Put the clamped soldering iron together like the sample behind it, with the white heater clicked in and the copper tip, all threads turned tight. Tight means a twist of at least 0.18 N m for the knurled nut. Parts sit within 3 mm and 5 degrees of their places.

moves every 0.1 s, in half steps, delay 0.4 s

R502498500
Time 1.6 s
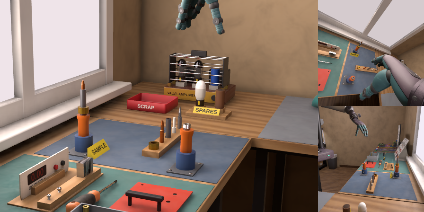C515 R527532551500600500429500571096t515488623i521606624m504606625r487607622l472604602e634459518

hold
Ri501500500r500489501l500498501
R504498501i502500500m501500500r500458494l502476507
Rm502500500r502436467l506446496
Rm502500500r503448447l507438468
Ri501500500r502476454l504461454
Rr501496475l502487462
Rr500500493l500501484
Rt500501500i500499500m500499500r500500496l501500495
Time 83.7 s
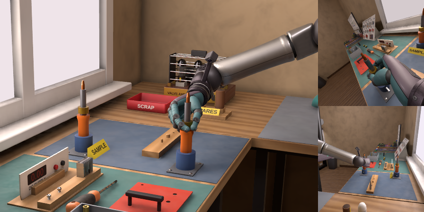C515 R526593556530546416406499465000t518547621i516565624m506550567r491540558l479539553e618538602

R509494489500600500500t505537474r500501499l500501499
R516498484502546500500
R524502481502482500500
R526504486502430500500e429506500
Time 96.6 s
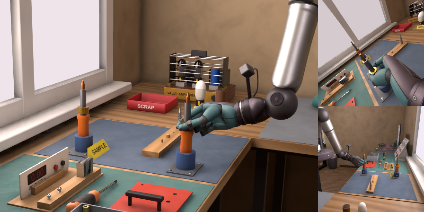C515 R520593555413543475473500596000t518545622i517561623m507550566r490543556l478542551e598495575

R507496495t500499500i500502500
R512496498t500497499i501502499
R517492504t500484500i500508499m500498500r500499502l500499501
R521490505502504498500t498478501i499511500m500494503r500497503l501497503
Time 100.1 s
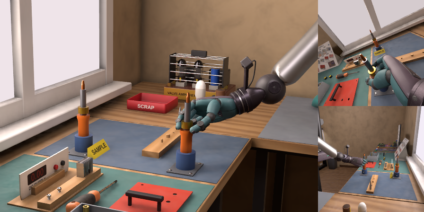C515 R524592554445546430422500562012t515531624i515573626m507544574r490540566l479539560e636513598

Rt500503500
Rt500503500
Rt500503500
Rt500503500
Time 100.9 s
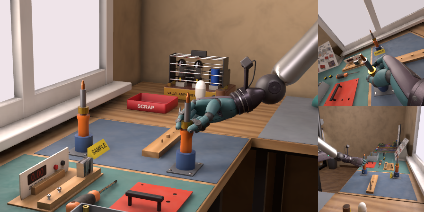C515 R524592554445546430422500562005t515538624i515573626m507544574r490540566l479539560e636513598

Rt502523489i503474492m500500498r500501498l500500498
Rt505537476i506459481m500500497r500500497
R499500494500502500500t507540472i508456477m500500497l501500497
R500500484498516500500t506540472m500500497r500500497l501500497e442452474
R498500474498536502500i506462480m500500498r500500497e387418445
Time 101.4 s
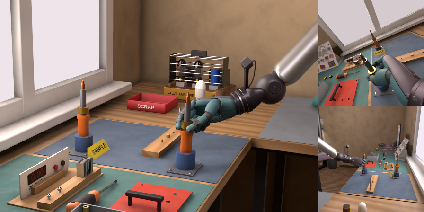C515 R524592554445546430422500562001t516542624i515572625m507544574r490540566l479539560e636513598

R495502466500552500500m500500498r500500497l500500498e348406420
R493504463502566500500t505538474i506462480m500499499r500500497l500500498e325418403
R489502465504578497500e323450401
R483504468504588497500m500498500r500501497l500501498e328488410
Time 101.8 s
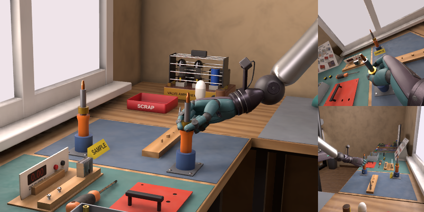C515 R523593554444545431422500563000t517545622i517565624m507546569r490540563l479539557e634512597

R478504473502598498500
R474504475502604498500
R473504477502608498500t505541472m500497500r499501499l500501498
R475504479501600496500t502529484i502478489m500498500r500501499l500500499
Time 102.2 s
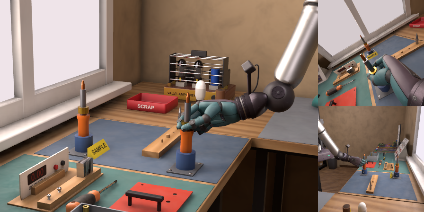C515 R521592554424544452447501585000t517545622i517563623m506551568r490540559l479539554e612499585

R490502485502572498500t500508497i500496498m500499500r500500501l500500501
R503498492t500499500i499503500m500499500r500499501
R510496497t500497500i499503500m500499500l500500501
R514494500t500492500i499506500m500498500r500500501l500500501
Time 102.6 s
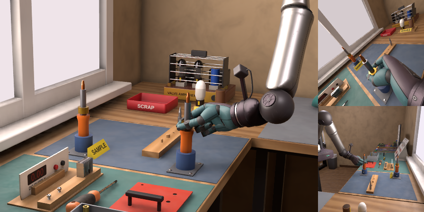C515 R520592556410544497497501600000t518542623i518558623m506552568r490541557l479541553e590502575

R519492504t499480500i498512501m500495502r500500502l500500502
R527488504t498483501i497514501m500491503r500500506
R541482502i497513501m500494501
R544478498i498502500m500495502l500500502
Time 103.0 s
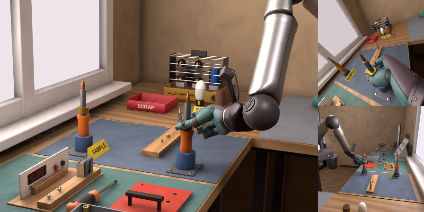C515 R520592556414545523526500597004t518540623i518564624m506554570r490540558l478541553e582507570

R536480495i499494500r500500502
Ri500491500m500498502r500500502
Rl500500502
hold
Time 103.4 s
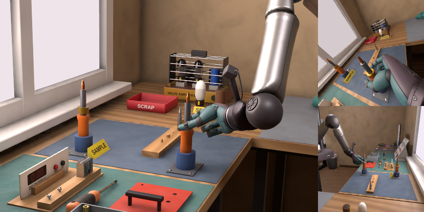C515 R523591557414545525528500596025t516523624i516579625m506546572r490540563l478541555e583506570

hold
R483510510500466500500l501499502
R464518517498434500500e568474539
R467518521500406500500l501499501
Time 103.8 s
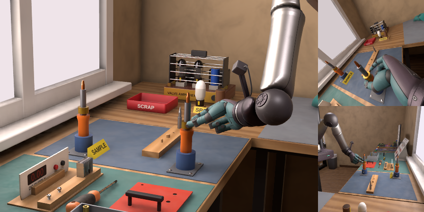C515 R527589556414545525528500596021t516522624i515573625m506544574r490540565l478540557e585504571

R482510515500396498500
R499504506502392498500e646468565
R506504501502392498500e674508589
R512506496502400498500e688560605
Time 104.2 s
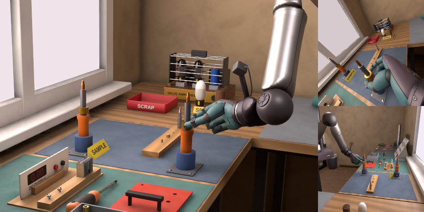C515 R524590557412545514516500599021t516522624i515572625m506544574r490540566l479540559e588502573

R513508490502408498500e697614612
R513508488504422499500t500504500i500495500e681648598
R509504495504446499500
Rt500504500i500495500
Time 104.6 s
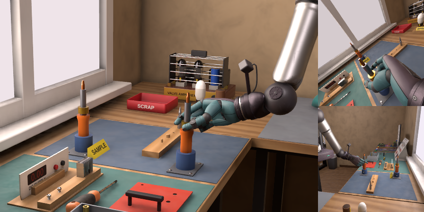C515 R521591557418544464460501592021t516522624i515572625m506543573r490540566l479539559e609497583

Rt499504500i500499500
Rt499504500
hold
Rt500504500
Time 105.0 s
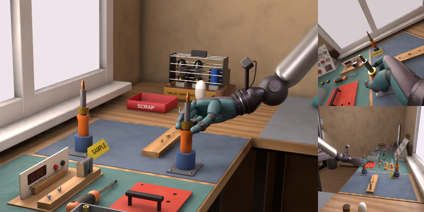C515 R523592554442544432424501565018t516524624i515570626m506544573r490540566l479539559e637516599

Rt500504500
hold
Rt500504500
hold
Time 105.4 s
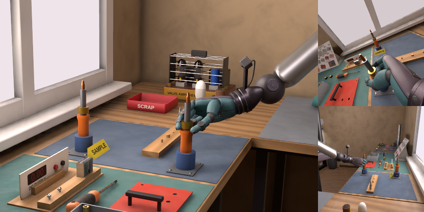C515 R523592554445546430421500561014t515529624i515571626m506543573r490540566l479539559e641520601

Rt500503500
Rt500503500
Rt500503500
Rt500503500
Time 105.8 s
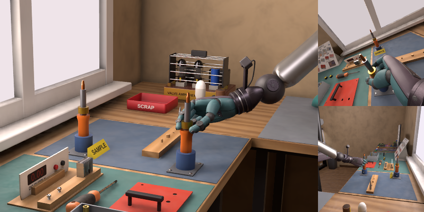C515 R523592554445546430421500561009t515533624i515571626m506543573r490540566l479539559e641520601

Rt500504500
hold
Rt500503500
Rt500504500
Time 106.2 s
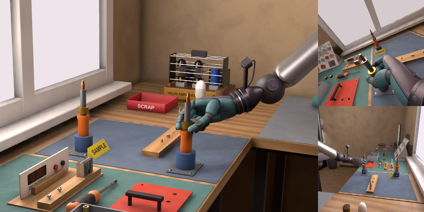C515 R523592554445546430421500561006t515536624i515571626m506543573r490540566l479539559e641520601

Rt501510496i502486497
Rt503527486i504468488m500500498r500500497l500500498
Rt506540473i508455476m500500497
R501500492500504500500t506541472i509455475m500500497l501500497
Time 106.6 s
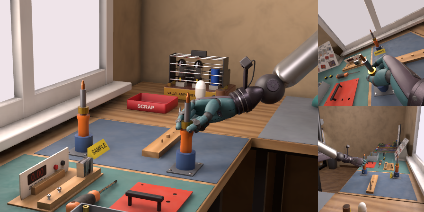C515 R523592554445546430421500561002t515540624i515571626m506543573r490540566l479539559e641520601

R501502480498522500500i509458477m500500497r500500497
R498502470498544500500i508460478m500500498l501501498e360382438
R495504462500560500500m500500498r500500497l500500498e321380418
R491504465504576499500i507460478m500499500r500500497l500500498e306408408
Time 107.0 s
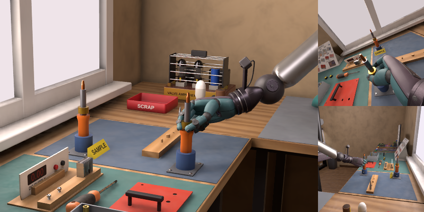C515 R523593554446545429421500561000t516544623i515566624m506544570r490540564l479539558e641521601

R485504468504590497500
R482504470504600497500m500498500r500501497l500501498
R478504473503606495500
R475506477503608495500m500498500l500501498
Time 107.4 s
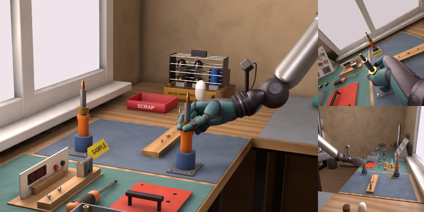C515 R522593554434543439433501574000t517545622i517563623m506550566r490540561l479540555e627508595

R473504477501606496500t504536478i504470483m500498500
R485502482501584496500t501518493i501488495m500499500
R500500488t500501500i500503501m500499500r500500501l500500501
R507498495t500499500i499504500m500499500
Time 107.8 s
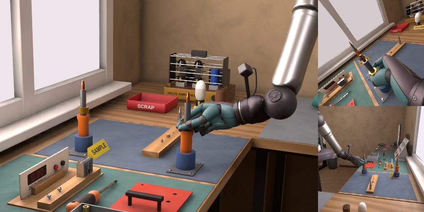C515 R520593555413544479477501597000t517542623i518558623m506552568r491541558l479540553e601504584

R512496500t500496500i500503500m500498499
R517492504t499482500i499510500m500496501r500500502l501499502
R523490505t498481500i497513500m500493504r500500504l500499504
R534482501t499486500i497515500m500492504r500499503
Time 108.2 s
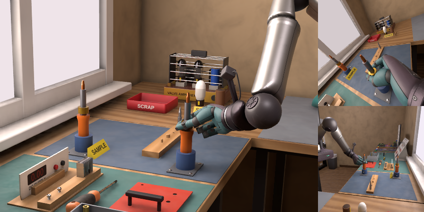C515 R519593557413546520523501597001t517541624i518560624m506554569r491541557l479541552e585512576

R544478498i498506500m500495503l500500503
R540478495i499497501r499500502e515488506
R528486496t500500501i500493501m500499501r499500502l500500502
hold
